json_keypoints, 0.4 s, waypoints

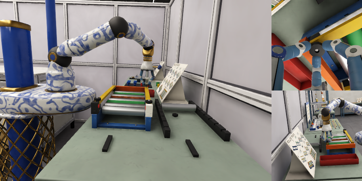R 518 252 126, 0 1 -100, -87 -49 0, 24, tips 0 -21 145, 18 9 145, -16 9 145. Base. Camera 486 -837 286, -3 98 -19, 100 4 4
{"arm": {"points": [517.9, 251.0, 246.4, 537.3, 262.3, 126.5, 499.1, 241.1, 126.3], "thumb": [0.0, -20.5, 145.4], "index": [18.4, 9.4, 145.5], "middle": [-16.1, 8.9, 145.4]}, "base": [0.0, 0.0, 0.000]}

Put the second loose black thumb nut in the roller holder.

{"arm": {"points": [517.9, 250.1, 265.2, 530.8, 257.7, 145.3, 505.5, 243.8, 145.2], "thumb": [0.0, -12.3, 142.1], "index": [6.4, 3.8, 139.6], "middle": [-4.6, 4.0, 140.0]}, "base": [0.1, -0.3, 0.000]}
